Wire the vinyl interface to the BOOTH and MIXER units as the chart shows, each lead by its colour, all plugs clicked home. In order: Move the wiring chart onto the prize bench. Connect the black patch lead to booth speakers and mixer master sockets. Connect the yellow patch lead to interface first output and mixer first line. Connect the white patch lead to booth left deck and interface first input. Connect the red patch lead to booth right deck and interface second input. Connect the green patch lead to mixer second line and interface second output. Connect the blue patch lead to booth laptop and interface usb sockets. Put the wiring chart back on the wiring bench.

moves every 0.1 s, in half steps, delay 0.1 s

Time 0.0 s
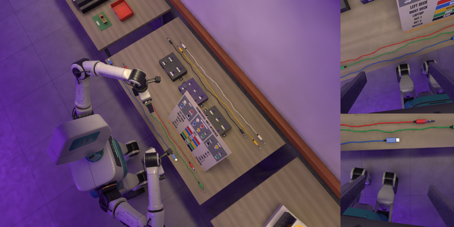C572 R462815278500600500539500408128e465761204 L449786361500600500539500408128e379736383

hold
R500496500 L500496500
R500484500e500484500 L500484500e500484500
R500470500e500468500 L500470500e500468500
R500460500e500460500 L500460500e500460500
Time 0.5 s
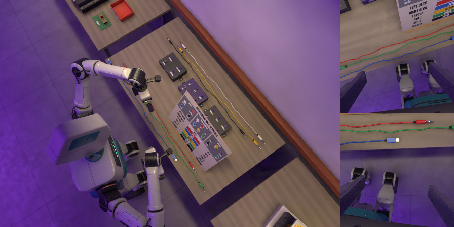C572 R462812278500600500539500408128e465760204 L449783361500600500539500408128e379735383

R500450500e499458501 L500450500e503458497
R500450500e499456501 L500450500e503458497
R500458500e500460500 L500458500e500460500
R500462500e500462500 L500462500e499460501
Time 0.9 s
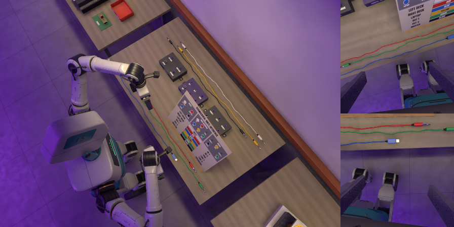C572 R462802278500600500539500408128e465750204 L449773361500600500539500408128e379725383

R500460500e500460500 L500462500e500460500
R500462500e500460500 L500462500e500460500
R500460500e500460500 L500460500e500460500
R500462500e500460500 L500460500e500460500
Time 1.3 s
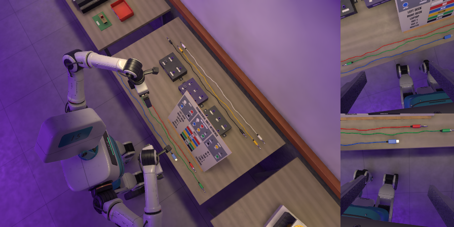C572 R462793278500600500539500408128e465742204 L449764361500600500539500408128e379716383

R500464500e500460500 L500462500e500460500
R500470500e501464499 L500470500e499462504
R500482500e501474499 L500484500e499472504
hold
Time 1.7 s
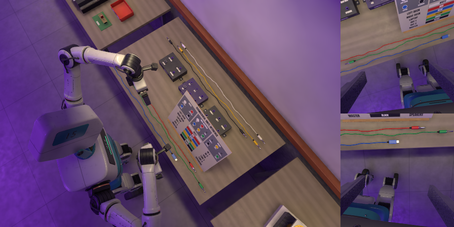C572 R462785278500600500539500408128e465733204 L449757361500600500539500408128e379707383

hold
hold
hold
hold
hold
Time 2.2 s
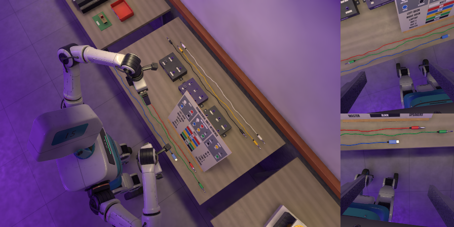C572 R462785278500600500539500408128e465732204 L449757361500600500539500408128e379706383

R500500500 L504502498499500499500
L508506497497498497500
L514510496493496496500
L519516493490494494500
L528520490488492492500
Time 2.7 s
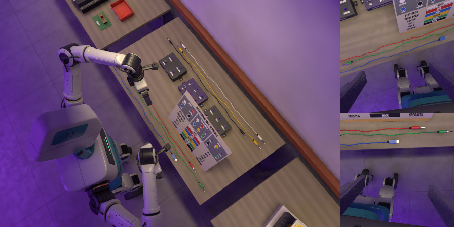C572 R462785278500600500539500408128e465732204 L451758360502600497541497409128e379707384

L532522488484490491500
L536524484480488490500
L540526482478484489500
L546528482475482489500
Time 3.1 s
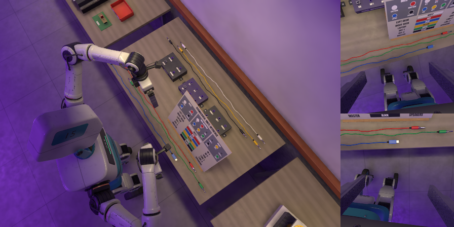C572 R462785277500600500539500408128e465732204 L456762358508599487546485412128e381710389

L551528481472480486500
L554528481468476485500
L557524481464472486500
L558522482462470488500
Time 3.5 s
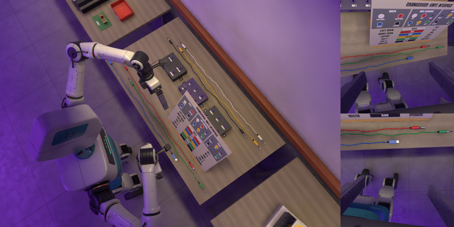C572 R462785278500600500539500408128e465732204 L469769353522592467557461428128e382716395

L562520488461468487500
L565516493458464487500
L564512503454458488500
L563512513453456490500
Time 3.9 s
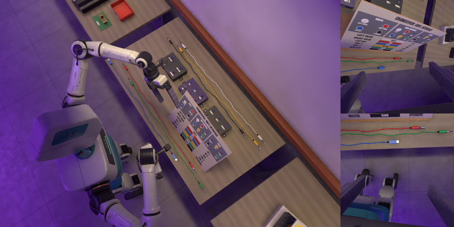C572 R462785278500600500539500408128e465732204 L483774350541576449567437460128e382725403

L564510525450454490500e488558540
L562510539447450490500e485562541
L556510555446448492500e479558535
L548512572444446493500e478558531
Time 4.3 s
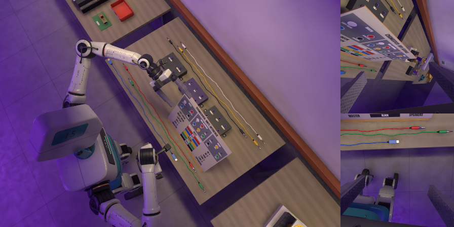C572 R462785278500600500539500408128e465731204 L497776356565551444567427512128e380737411

L542520591446442495500e475558528
L538526611449440494500
L535532635454436491500
L528542661463432491500
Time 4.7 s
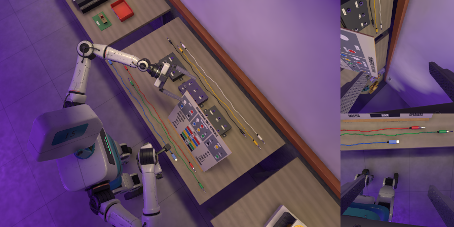C572 R462785278500600500539500408128e465732204 L507781376588527462547441566128e375749418

L510556681470430492500
L487570692476426494500e489538509
L459580696480424495500
L430586695484422497500
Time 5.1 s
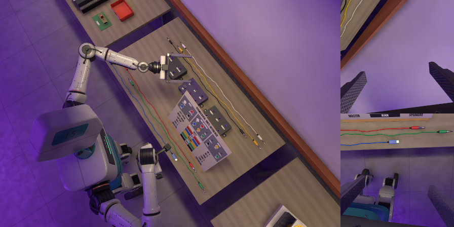C572 R462785278500600500539500408128e465732204 L509793414598517508499461592128e372758420

L417582686476420494500
L439552652451422480500e531512495
L480514600434430463500e560492487
L510492555432440453500e570488482
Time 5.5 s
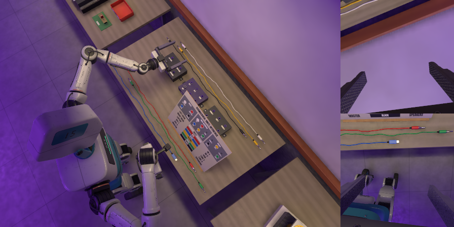C572 R462785278500600500539500408128e465732204 L493810454579520558444486582128e372765421

L517488532433444449500e568484478
L514492520436446448500e565482475
L510496509442448448500e561486474
L507500498446448449500e557488473
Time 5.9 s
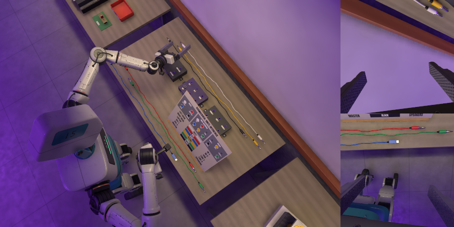C572 R462785278500600500539500408128e465732204 L495809463560527575422540548128e386762416

L497508492449444455500e556490470
L473524500459444477500e551494470
L442544518477456514500e534508480
L427548528491476540500e515516492
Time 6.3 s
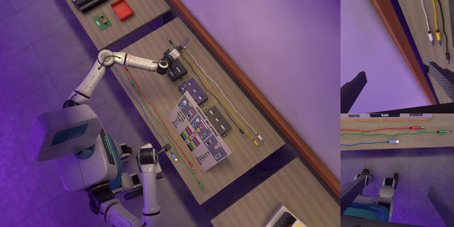C572 R462785277500600500539500408128e465732204 L494811463534544583436575486128e398760410

L428542530494490548500e507518498
L433538524494496546500e504518501
L439534515491498543500e501516501
L443532510489498539500e501518501
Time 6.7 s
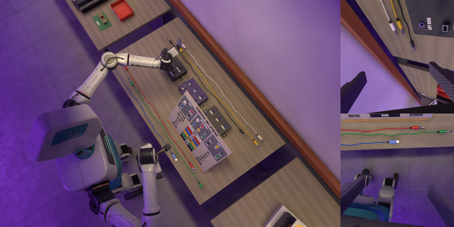C572 R462785278500600500539500408128e465732204 L480820469510556583419553474128e400764409

L447528506489498536500
L451526504489498533500
L459522501489498528500
L463520499490500523500
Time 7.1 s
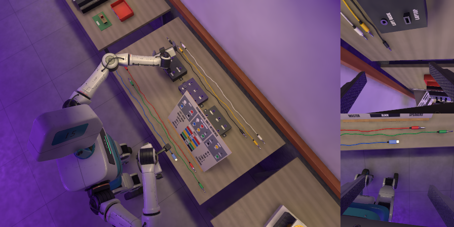C572 R462785278500600500539500408128e465732204 L466827471489563577407522470128e400767409

L470516497491500519500
L474514499491500516500
L483510498492500512500
L486506498495500509500
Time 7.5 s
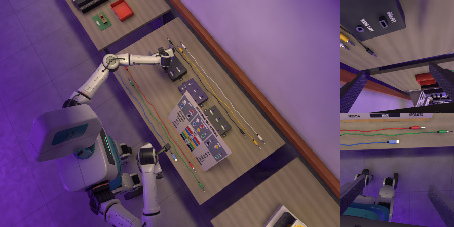C572 R462785278500600500539500408128e465732204 L459831470479566572405505469128e401768409

L493502499
L497502500499500501500
hold
hold
